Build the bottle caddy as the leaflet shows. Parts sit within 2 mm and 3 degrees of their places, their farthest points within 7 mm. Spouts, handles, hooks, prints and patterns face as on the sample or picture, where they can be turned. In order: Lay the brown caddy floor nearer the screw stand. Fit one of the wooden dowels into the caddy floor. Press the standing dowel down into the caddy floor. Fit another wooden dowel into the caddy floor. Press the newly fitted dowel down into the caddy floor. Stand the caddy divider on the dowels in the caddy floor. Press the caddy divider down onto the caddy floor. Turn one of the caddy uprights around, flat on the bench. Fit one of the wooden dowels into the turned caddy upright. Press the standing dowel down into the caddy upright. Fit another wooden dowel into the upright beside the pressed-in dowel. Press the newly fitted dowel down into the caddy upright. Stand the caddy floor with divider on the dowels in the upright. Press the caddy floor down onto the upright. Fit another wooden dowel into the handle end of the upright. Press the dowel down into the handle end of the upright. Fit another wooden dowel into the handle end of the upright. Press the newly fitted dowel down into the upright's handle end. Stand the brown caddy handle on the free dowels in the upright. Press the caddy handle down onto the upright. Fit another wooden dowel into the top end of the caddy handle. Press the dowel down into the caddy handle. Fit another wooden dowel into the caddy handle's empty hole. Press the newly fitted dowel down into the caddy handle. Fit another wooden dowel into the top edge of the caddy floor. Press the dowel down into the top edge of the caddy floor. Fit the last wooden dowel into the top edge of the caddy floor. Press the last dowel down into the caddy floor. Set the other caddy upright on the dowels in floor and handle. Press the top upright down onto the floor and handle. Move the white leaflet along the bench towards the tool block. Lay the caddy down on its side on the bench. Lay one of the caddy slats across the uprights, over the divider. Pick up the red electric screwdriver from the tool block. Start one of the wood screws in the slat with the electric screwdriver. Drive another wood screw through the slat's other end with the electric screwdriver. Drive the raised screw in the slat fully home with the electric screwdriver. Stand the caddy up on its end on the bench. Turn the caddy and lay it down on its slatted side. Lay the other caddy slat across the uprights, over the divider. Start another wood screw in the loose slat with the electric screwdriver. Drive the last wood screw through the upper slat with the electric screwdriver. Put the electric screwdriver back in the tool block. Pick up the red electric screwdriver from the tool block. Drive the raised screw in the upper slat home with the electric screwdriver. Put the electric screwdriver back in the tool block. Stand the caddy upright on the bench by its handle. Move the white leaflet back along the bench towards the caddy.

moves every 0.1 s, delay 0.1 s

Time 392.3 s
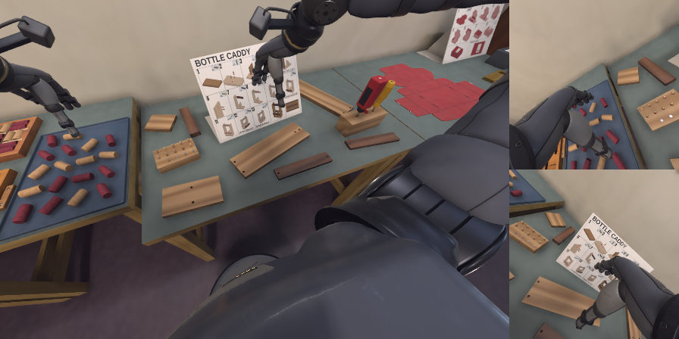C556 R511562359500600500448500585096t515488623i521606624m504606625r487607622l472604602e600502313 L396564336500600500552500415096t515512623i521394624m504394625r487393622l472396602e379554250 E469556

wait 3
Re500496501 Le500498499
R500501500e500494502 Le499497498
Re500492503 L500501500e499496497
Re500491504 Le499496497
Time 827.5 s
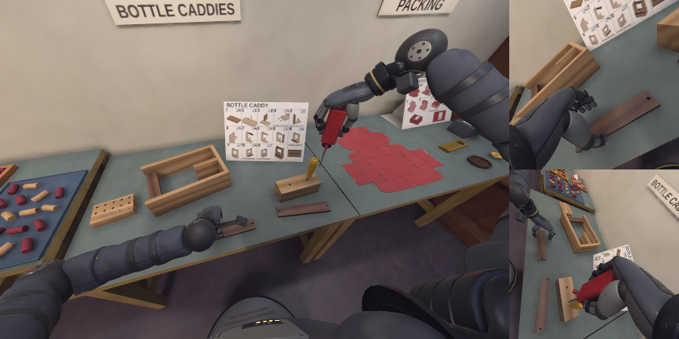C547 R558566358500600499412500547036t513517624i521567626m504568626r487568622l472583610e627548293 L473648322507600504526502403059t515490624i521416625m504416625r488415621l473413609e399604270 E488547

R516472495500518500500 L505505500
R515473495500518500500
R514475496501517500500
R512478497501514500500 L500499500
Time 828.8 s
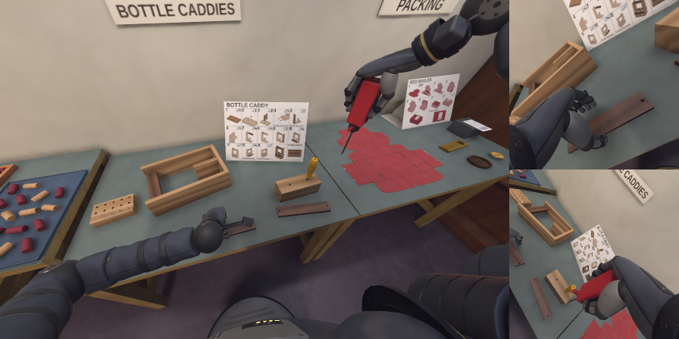C547 R568551355500600500434500575036t514517624i521567626m504568626r487568622l472583610e630544287 L475650323508600504527502404059t515490624i521416625m504415625r488415621l473413609e400606270 E488547

L499512500e501500500
L500512500e501502498
Rt502532492 L500512499e500503497
L500509499
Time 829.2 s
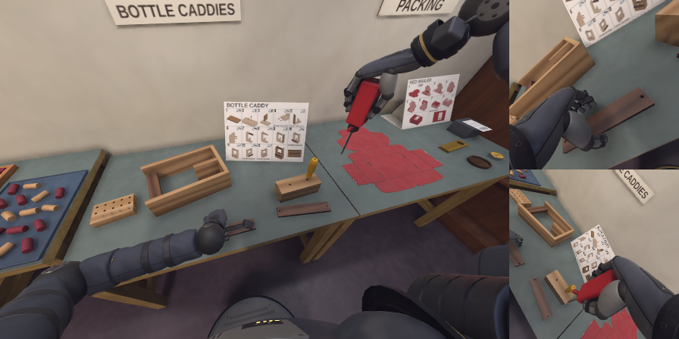C547 R568551355500600500434500575036t514517624i521567626m504568626r487568622l472583610e630544287 L474655323507600503527501404059t515490624i521416625m504415625r488415621l473413609e401606269 E488547

L499507500
hold
hold
hold
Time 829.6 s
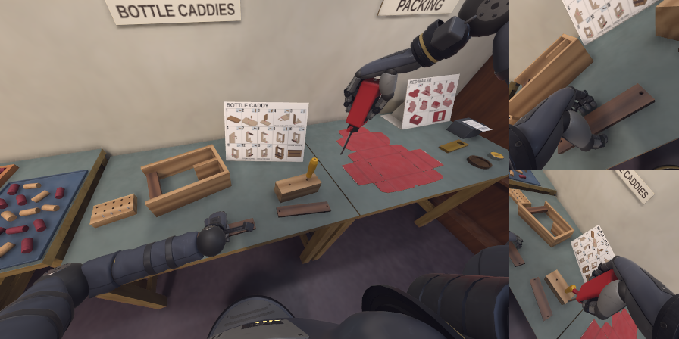C547 R568551355500600500434500575036t515517624i521567626m504568626r487568622l472583610e630544287 L474658323507600503527501404059t515490624i521416625m504415625r488415621l473413609e401607269 E488547

Lt500491500i500509500m500508500r500509500l500509500
Lt500487500i500512500m500512500r500512500l500512500
Lt500488500i500512500m500512500r500512500l500512500
Lt500490500i500510500m500511500r500511500l500506500
Lt500496500i500502500m500499500r500501500l500502500
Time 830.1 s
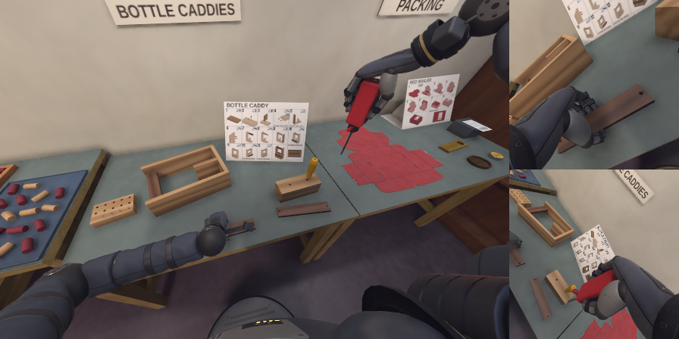C547 R568551355500600500434500575036t515517624i521567626m504568626r487568622l472583610e630544287 L474657323507600503527501404041t515482625i521426626m504426625r487426622l473426609e401607269 E488547

Lt501487498i500504499m500499499r500501500
Lt501479495i500506498m500499498r500501499
Lt501481496i500508498m500502499
Rm500483492r501493498 Lt500481496i499513498m500507499l500503500
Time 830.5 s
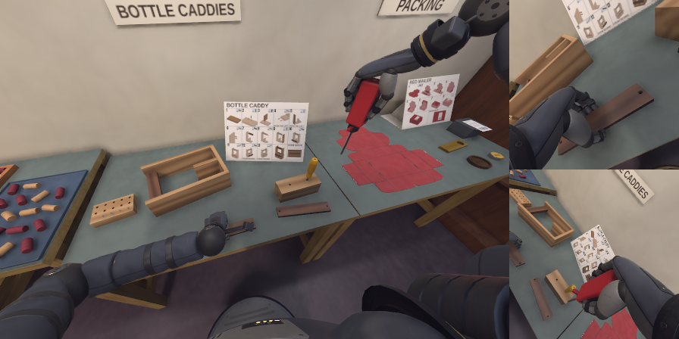C547 R568551355500600500434500575036t515517624i521567626m504568626r487568622l472583610e630544287 L474657323507600503527501404040t516480624i521425626m504424625r487426622l473427609e401607269 E488547

hold
hold
Lr501502500
hold
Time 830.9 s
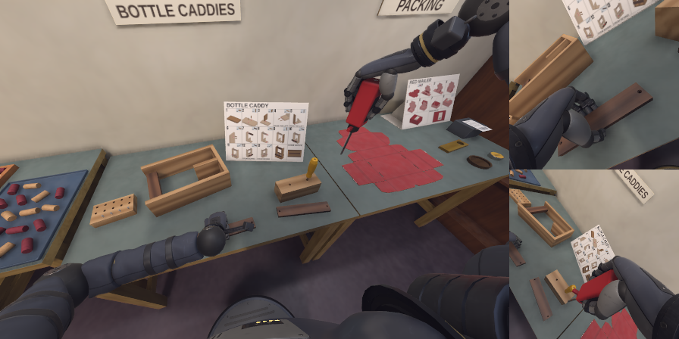C547 R568551355500600500434500575036t515517624i521567626m504567626r487567622l472583610e630544287 L474657323507600503527501404040t516481624i520426626m504426625r488426622l473430609e401607269 E488547

L500499500
L500496500
L500491500
L499484499
L496478499500502500500
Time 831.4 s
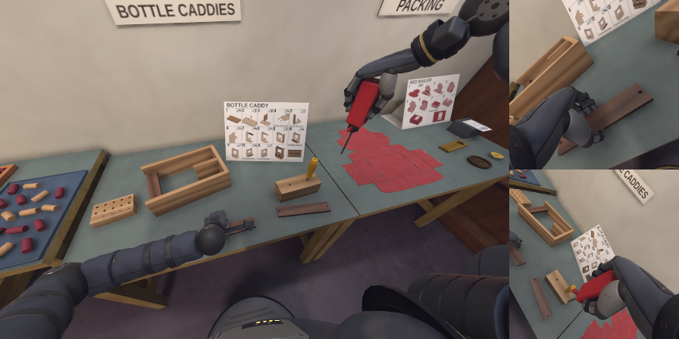C547 R568551355500600500434500575036t515517624i521567626m504567626r487567622l472583610e630544287 L474654323507600503527501404040t516480624i520426626m504426625r488426622l473430609e401606270 E488547

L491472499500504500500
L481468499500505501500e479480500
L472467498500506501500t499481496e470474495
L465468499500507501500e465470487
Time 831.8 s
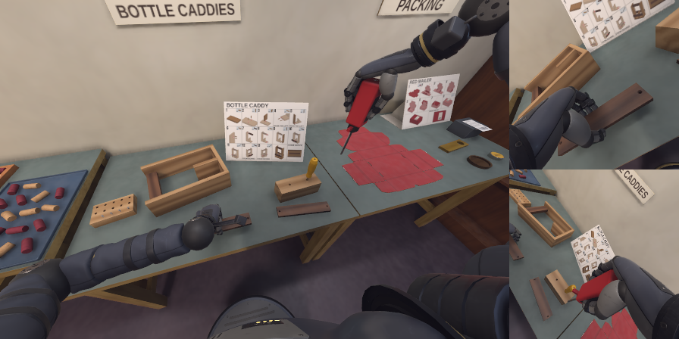C547 R568551355500600500434500576036t515517624i521567626m504567626r487567622l472583610e630544287 L467641322507600503520502402040t516480624i520426626m504426625r488426622l473430609e392598269 E488547

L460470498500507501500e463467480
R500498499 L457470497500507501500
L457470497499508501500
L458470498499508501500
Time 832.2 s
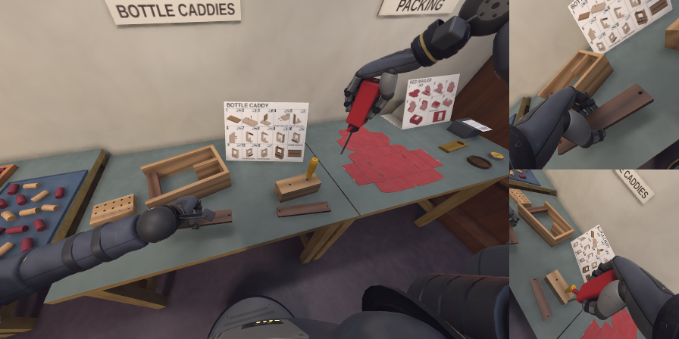C547 R568551355500600500434500575036t515517624i521567626m504567626r487567622l472583610e630544287 L449628322505600502509501400040t515481624i520426626m504426625r488426622l473430609e377584258 E488547

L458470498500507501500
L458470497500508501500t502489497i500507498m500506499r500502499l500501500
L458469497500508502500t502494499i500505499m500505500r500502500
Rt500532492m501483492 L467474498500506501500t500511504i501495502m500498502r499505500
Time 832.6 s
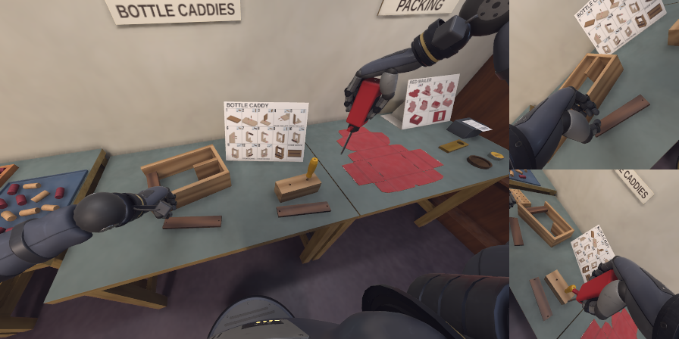C547 R568551355500600500434500575036t515517624i521567626m504567626r487567622l472583610e630544287 L431615321503600501498501400007t516459620i520440623m504434624r488429621l473430609e367569243 E488547

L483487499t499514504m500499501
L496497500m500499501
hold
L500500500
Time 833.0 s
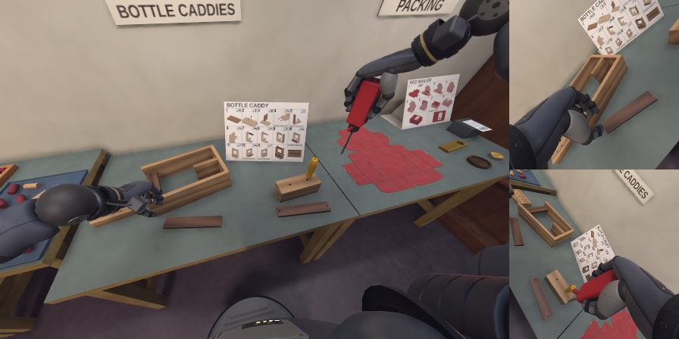C547 R568551355500600500434500576036t515517624i521567626m504567626r487567622l472583610e630544287 L427612320504600501495501400024t515473624i521434625m504433625r487433621l473431609e365566239 E488547

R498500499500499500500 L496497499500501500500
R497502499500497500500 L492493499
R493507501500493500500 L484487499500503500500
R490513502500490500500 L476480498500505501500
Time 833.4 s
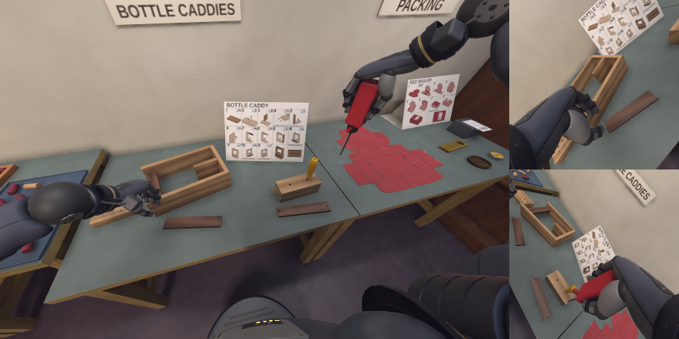C547 R567553356499600500431500572036t515517624i521567626m504567626r487567622l472583610e630545288 L424609320503600501493501400025t515473624i521434625m504433625r487433621l473431609e365563236 E488547

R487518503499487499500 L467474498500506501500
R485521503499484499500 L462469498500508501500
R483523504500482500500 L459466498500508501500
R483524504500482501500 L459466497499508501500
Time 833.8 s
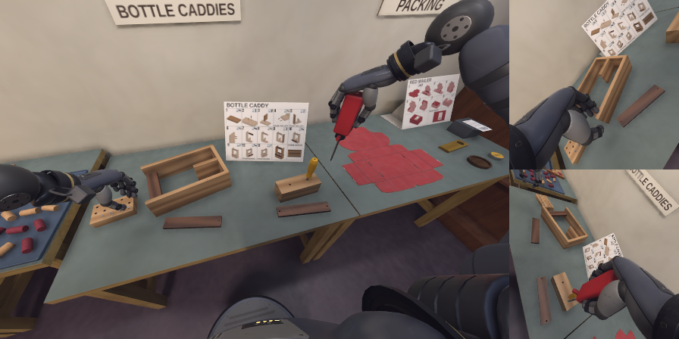C547 R561562357500600499416501555036t515517624i521567626m504567626r487567622l472583610e628546291 L408596320502600501482501402025t515473624i521434625m504433625r487433621l473431609e364556225 E488547

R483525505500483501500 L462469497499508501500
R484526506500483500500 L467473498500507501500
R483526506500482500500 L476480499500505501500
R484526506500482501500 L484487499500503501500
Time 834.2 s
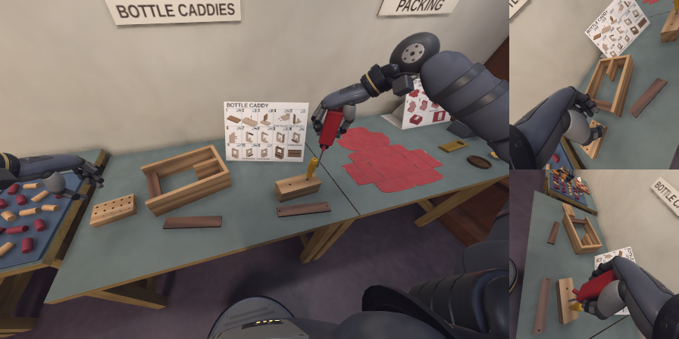C547 R553573360500600499405500531036t515517624i521567626m504567626r487567622l472583610e624549297 L394585319501600500473500404025t515473624i521434625m504433625r487433621l473431609e364553221 E488547

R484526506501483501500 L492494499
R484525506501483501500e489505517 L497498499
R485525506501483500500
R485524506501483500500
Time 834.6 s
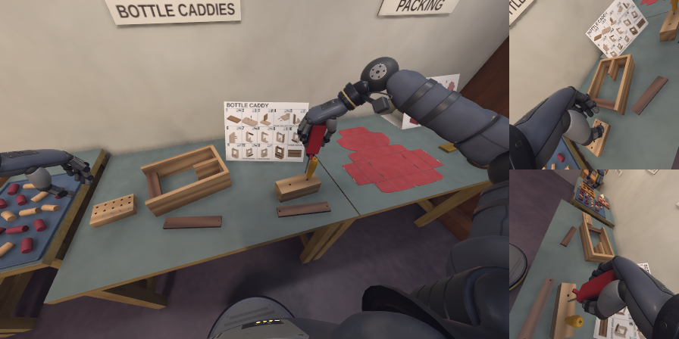C547 R547585363499600500400499506036t515517624i521567626m504567626r487567622l472583610e619552304 L392583318500600500472500404025t515473624i521434625m504433625r487433621l473431609e364552221 E488547

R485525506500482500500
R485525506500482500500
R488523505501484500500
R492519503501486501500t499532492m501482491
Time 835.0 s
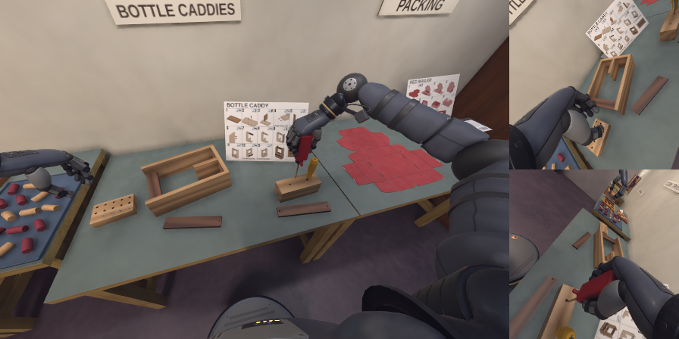C547 R541596365499600500402499480036t515517624i521567626m504567626r487567622l472583610e612557312 L392583318500600500472500404025t515473624i521434625m504433625r487433621l473431609e364552221 E488547

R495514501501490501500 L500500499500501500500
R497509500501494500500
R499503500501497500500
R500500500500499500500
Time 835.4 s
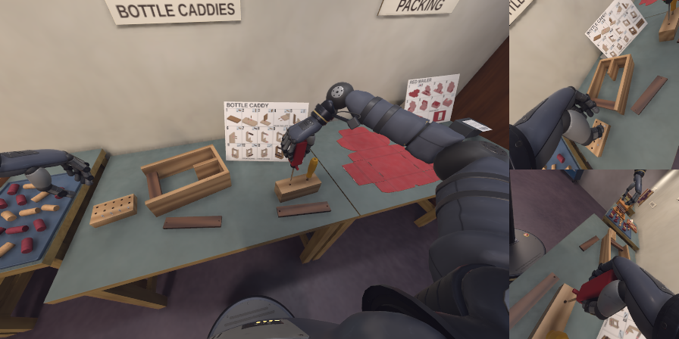C547 R539601366498600500405498469036t515516624i521567626m505567626r487568622l472583610e609559314 L392583318500600500471500404025t515473624i521434625m504433625r487433621l473431609e364552221 E488547

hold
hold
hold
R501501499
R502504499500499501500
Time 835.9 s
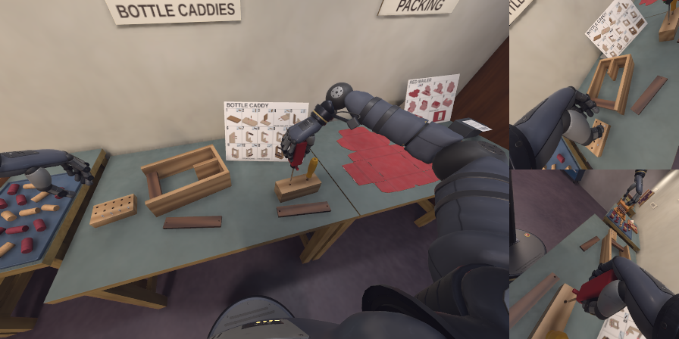C547 R539601366498600500405498469036t515516624i521567626m505567626r487568622l472583610e609559314 L392583318500600500471500404025t515473624i521434625m504433625r487433621l473431609e364552221 E488547

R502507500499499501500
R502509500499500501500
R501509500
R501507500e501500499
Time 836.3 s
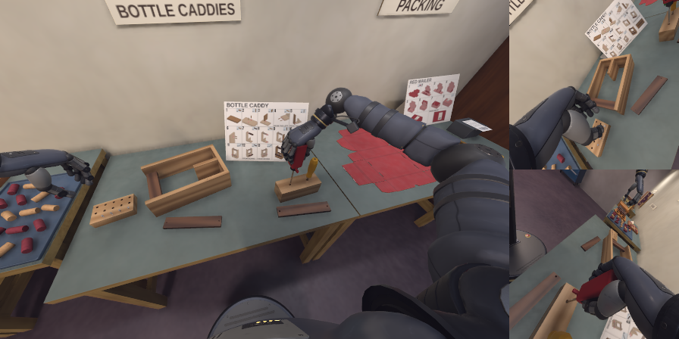C547 R540605366497600499405496469036t515516624i521567626m505567626r487568622l472583610e609561314 L392583318500600500471500404025t515473624i521434625m504433625r487433621l473431609e364552221 E488547

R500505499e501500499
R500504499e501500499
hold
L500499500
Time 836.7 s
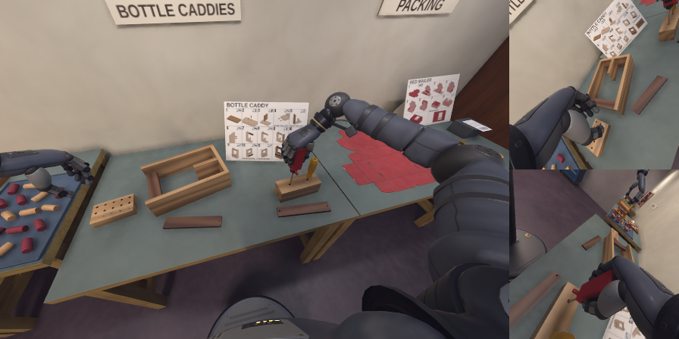C547 R540608366497600499405496469036t515516624i521567626m505567626r487568622l472583610e609561314 L392583318500600500471500404025t515473624i521434625m504433625r487433621l473431609e364552221 E488547

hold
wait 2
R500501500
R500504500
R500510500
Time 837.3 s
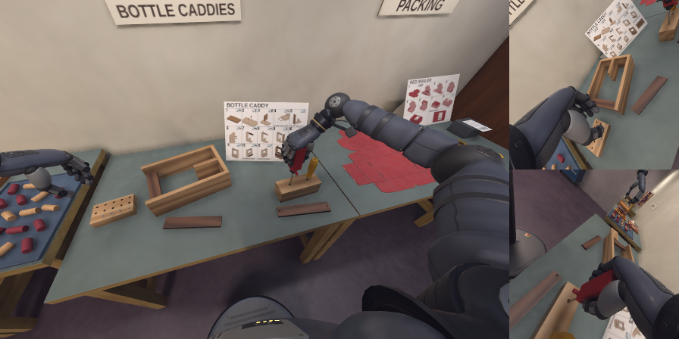C547 R540608366497600499405496469036t515517624i521567626m505567626r487568622l472583610e609562314 L392583319500600500471500404025t515473624i521434625m504433625r487433621l473431609e364552221 E488547

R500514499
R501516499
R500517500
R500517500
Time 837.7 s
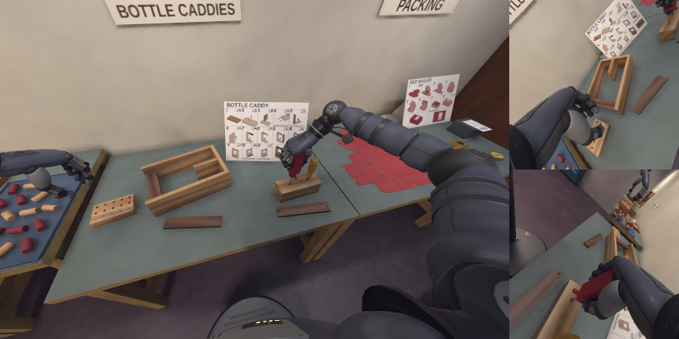C547 R540616366496600499405496469036t515517624i521567626m505567626r487568622l472583610e608565313 L392583319500600500471500404025t515473624i521434625m504433625r487433621l473431609e364552221 E488547

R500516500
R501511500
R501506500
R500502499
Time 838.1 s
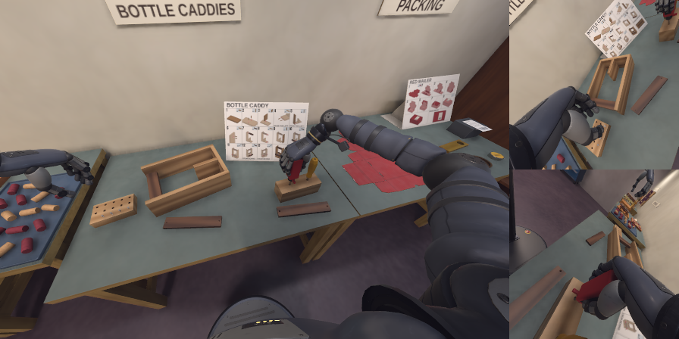C547 R540621366496600499405496469036t515517624i521568626m505567626r487568622l472583610e608567313 L392583318500600500471500404025t515473624i521434625m504433625r487433621l473431609e364552221 E488547

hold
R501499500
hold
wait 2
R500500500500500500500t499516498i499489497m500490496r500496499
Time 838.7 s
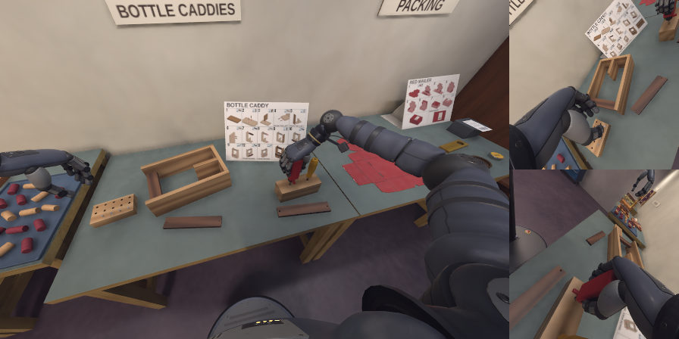C547 R540621366496600499405496469036t515517624i521567626m505567626r487568622l472583610e608567313 L392583318500600500471500404025t515473624i521434625m504433625r487433621l473431609e364552221 E488547

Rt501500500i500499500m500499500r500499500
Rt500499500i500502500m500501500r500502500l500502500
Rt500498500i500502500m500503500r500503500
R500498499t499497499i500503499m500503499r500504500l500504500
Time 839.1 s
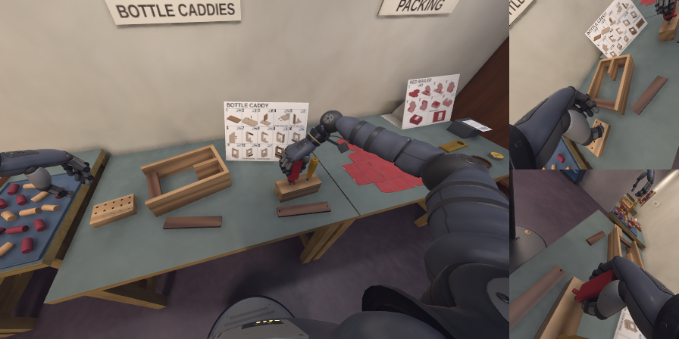C547 R540622366496600499405496469041t515514624i521571626m504570626r487570622l472585610e608567313 L392583318500600500471500404025t515473624i521434625m504433625r487433621l473431609e364552221 E488547

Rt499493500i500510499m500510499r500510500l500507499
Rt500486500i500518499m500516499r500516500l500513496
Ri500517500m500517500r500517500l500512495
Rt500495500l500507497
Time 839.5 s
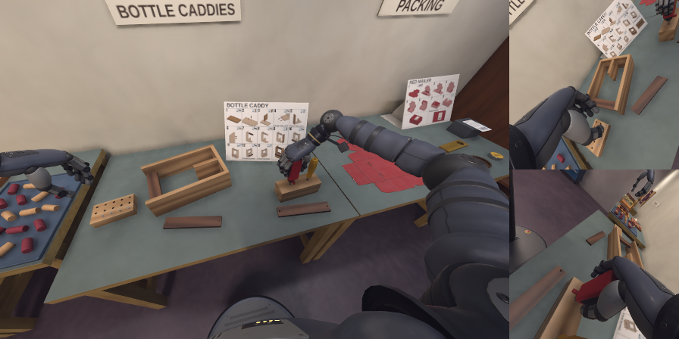C547 R540621366496600499405496469069t515502624i521587625m504585625r487585622l472597606e608567313 L392583319500600500471500404025t515473624i521434625m504433625r487433621l473431609e364552221 E488547

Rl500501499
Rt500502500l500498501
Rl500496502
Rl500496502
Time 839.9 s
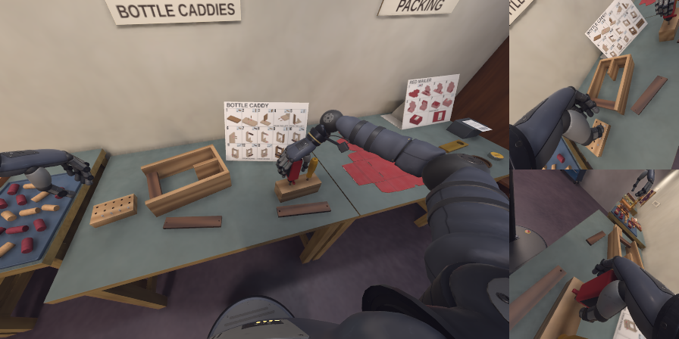C547 R540621366496600499405496469073t515503624i521590625m504590626r487590622l472597606e608567313 L392583319500600500471500404025t515473624i521434625m504433625r487433621l473431609e364552221 E488547

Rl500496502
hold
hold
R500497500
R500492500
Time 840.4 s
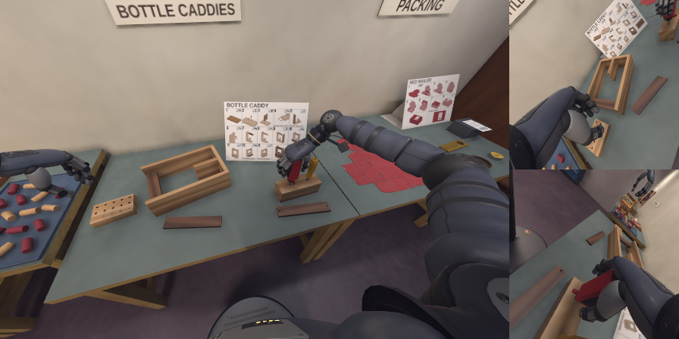C547 R540621366496600499405496469072t515503624i521590625m504590626r487590622l472593608e608567313 L392583319500600500471500404025t515473624i521434625m504433625r487433621l473431609e364552221 E488547

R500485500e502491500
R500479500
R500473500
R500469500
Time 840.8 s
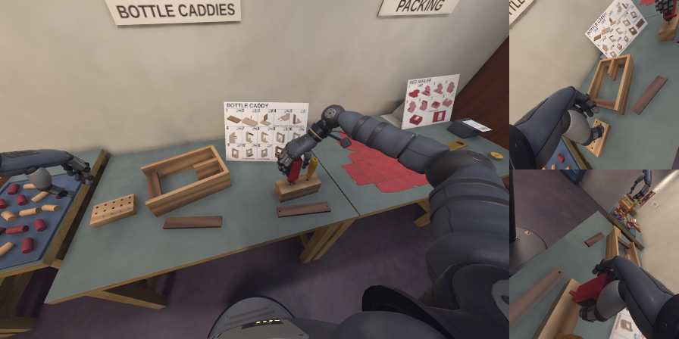C547 R540614366496600499405496469072t515503624i521590625m504590626r487590622l472593608e608563314 L392583319500600500471500404025t515473624i521434625m504433625r487433621l473431609e364552221 E488547

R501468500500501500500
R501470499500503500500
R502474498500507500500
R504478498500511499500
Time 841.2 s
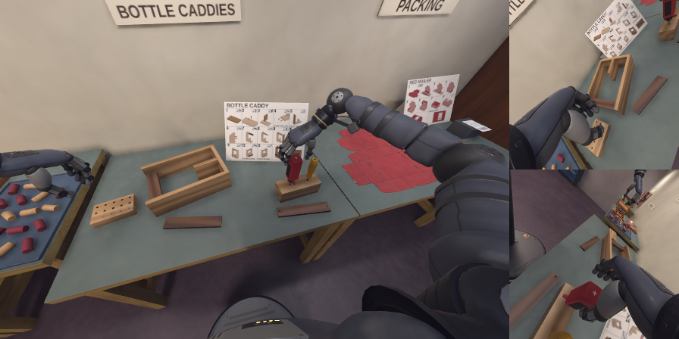C547 R540601366496600499404496472072t515503624i521590625m504590626r487590622l472593608e610559313 L392583319500600500471500404025t515473624i521434625m504433625r487433621l473431609e364552221 E488547

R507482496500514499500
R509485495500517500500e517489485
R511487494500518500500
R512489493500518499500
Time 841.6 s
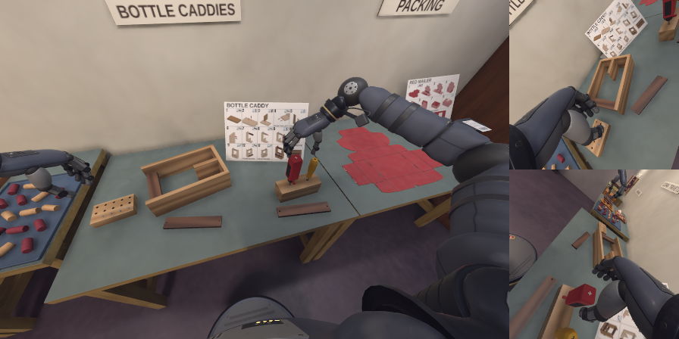C547 R543594364497600500400497494072t515503624i521590625m504590626r487590622l472593608e617555306 L392583318500600500471500404025t515473624i521434625m504433625r487433621l473431609e364552221 E488547

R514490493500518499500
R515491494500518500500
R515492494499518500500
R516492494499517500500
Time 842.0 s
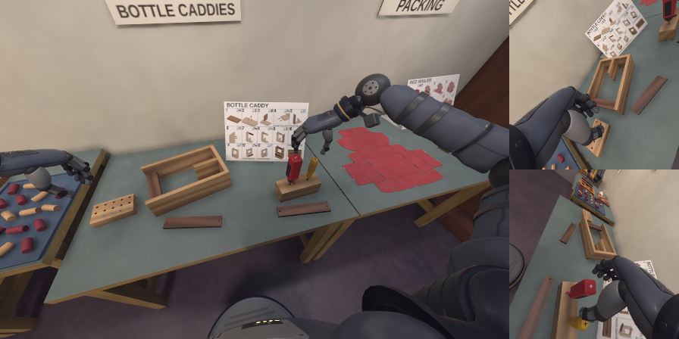C547 R549590361498600500402498520072t515503624i521590625m504590626r487590622l472593608e624553298 L392583319500600500471500404025t515473624i521434625m504433625r487433621l473431609e364552221 E488547

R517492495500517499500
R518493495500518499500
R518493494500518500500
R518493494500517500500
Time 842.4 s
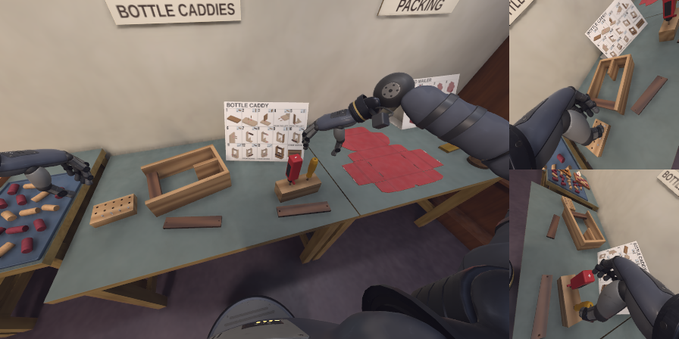C547 R557586359499600500411499545072t515503624i521590625m504590626r487590622l472593608e630552289 L392583319500600500471500404025t515473624i521434625m504433625r487433621l473431609e364552221 E488547

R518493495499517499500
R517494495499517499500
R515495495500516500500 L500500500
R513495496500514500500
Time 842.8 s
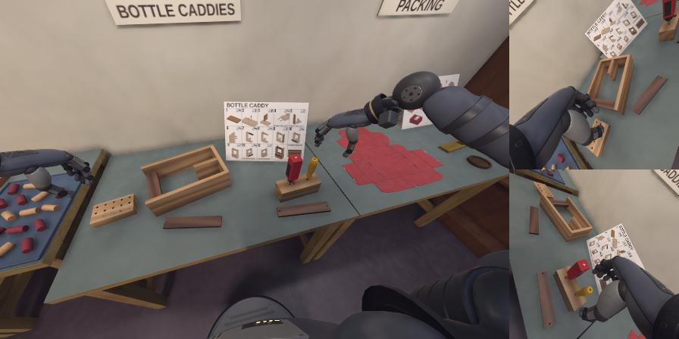C547 R564584357500600500425500567072t515503624i521590625m504590626r487590622l472593608e633551281 L392583319500600500471500404025t515473624i521434625m504433625r487433621l473431609e364552221 E488547

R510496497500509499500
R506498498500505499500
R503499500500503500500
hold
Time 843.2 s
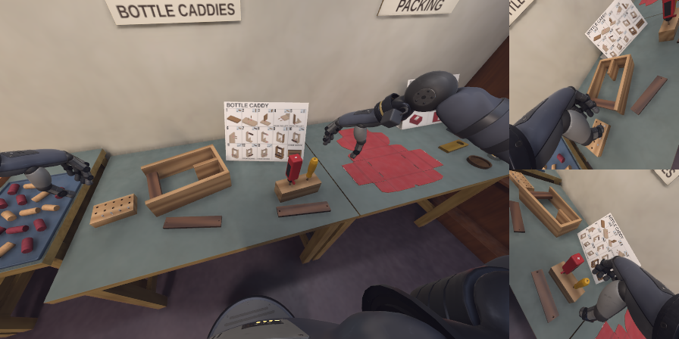C547 R568582356500600500434500575072t515503624i521590625m504590626r487590622l472593608e634550278 L392583319500600500471500404025t515473624i521434625m504433625r487433621l473431609e364552221 E488547

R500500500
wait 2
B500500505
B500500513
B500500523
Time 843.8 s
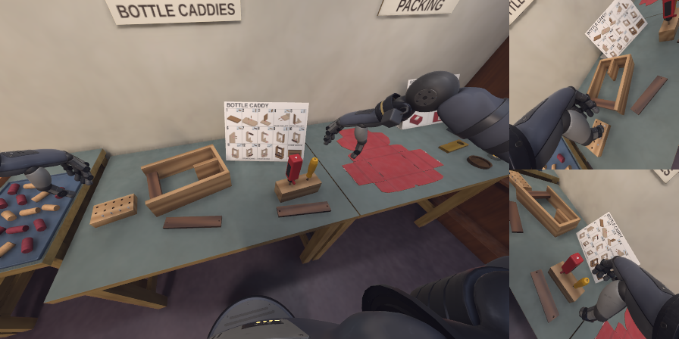C547 R568582356500600500435500576072t515503624i521590625m504590626r487590622l472593608e634550279 L392583318500600500471500404025t515473624i521434625m504433625r487433621l473431609e364552220 E488547

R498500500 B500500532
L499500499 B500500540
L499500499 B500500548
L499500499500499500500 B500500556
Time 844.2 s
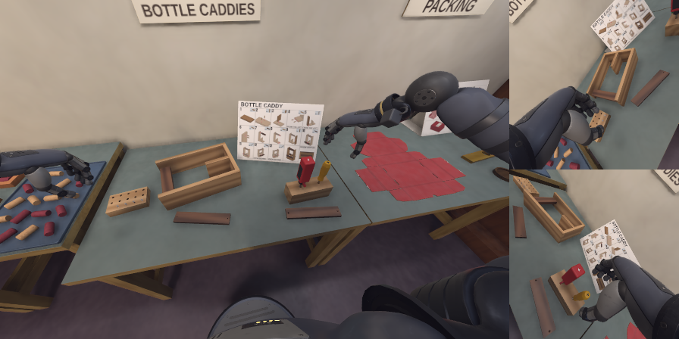C547 R568582356500600500435500576072t515503624i521590625m504590626r487590622l472593608e633550281 L392583318500600500471500404025t515473624i521434625m504433625r487433621l473431609e364552218 E488547

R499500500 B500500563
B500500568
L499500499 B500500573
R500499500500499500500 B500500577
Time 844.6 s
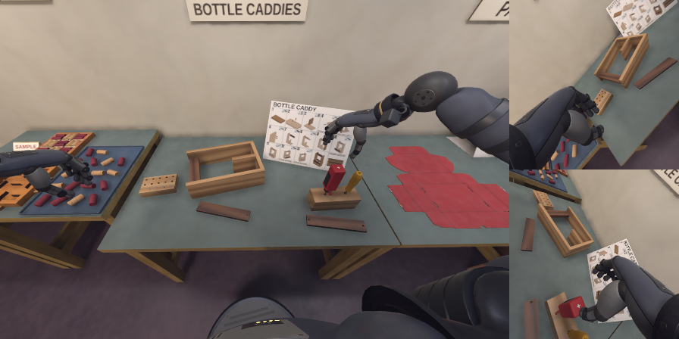C547 R567582356500600500435500576072t515503624i521590625m504590626r487590622l472593608e632551282 L392583318500600500472500404025t515473624i521434625m504433625r487433621l473431609e364552216 E488547

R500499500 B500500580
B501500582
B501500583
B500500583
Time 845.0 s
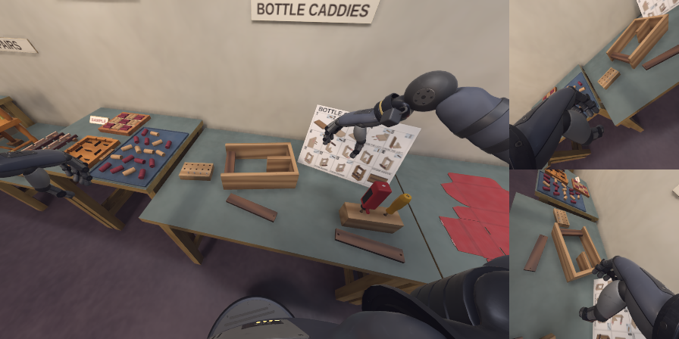C547 R567582356500600500434500575072t515503624i521590625m504590626r487590622l472593608e632551283 L392583318500600500472500404025t515473624i521434625m504433625r487433621l473431609e364552216 E488547

B500500582
B500500579
B500500576
B500500571
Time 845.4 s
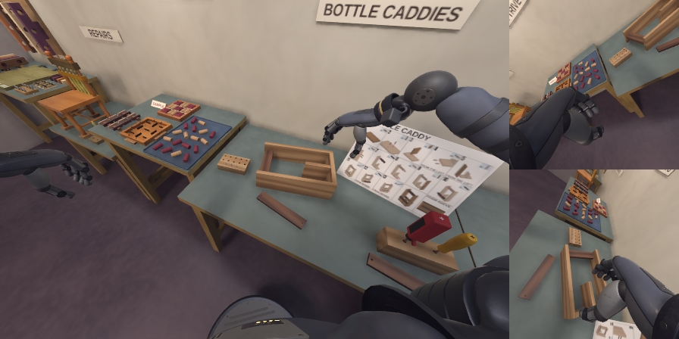C547 R568582356500600500434500575072t515503624i521590625m504590626r487590622l472593608e632551282 L392583318500600500472500404025t515473624i521434625m504433625r487433621l473431609e364552216 E488547

B500500566
B500500560
L501500500 B500500553
R501500499 B501500545
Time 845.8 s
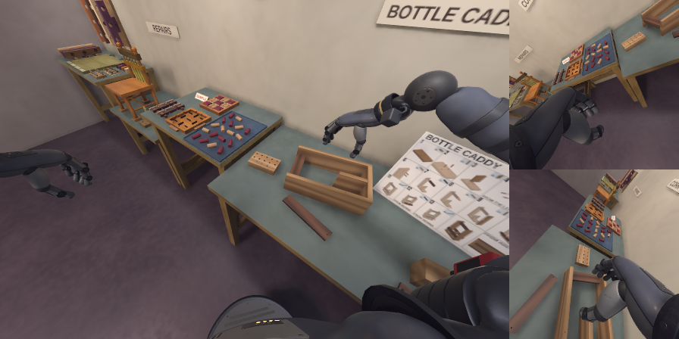C547 R568582356500600500434500575072t515503624i521590625m504590626r487590622l472593608e633551281 L392583318500600500472500404025t515473624i521434625m504433625r487433621l473431609e364552218 E488547

B501500536
R501500500500501500500 L501500501 B500500528
R501500500 B500500519
L501499500 B500500510
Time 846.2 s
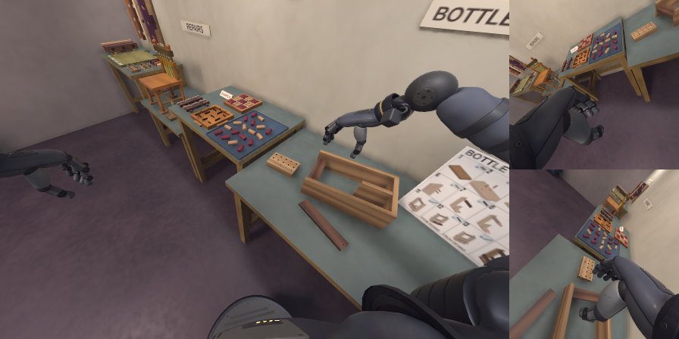C547 R568582356500600500435500576072t515503624i521590625m504590626r487590622l472593608e634550279 L392583318500600500472500404025t515473624i521434625m504433625r487433621l473431609e364552220 E488547

R502500499 B503500502
L501500501 B512500499
B524500499
L500502504499501500500 B536500501
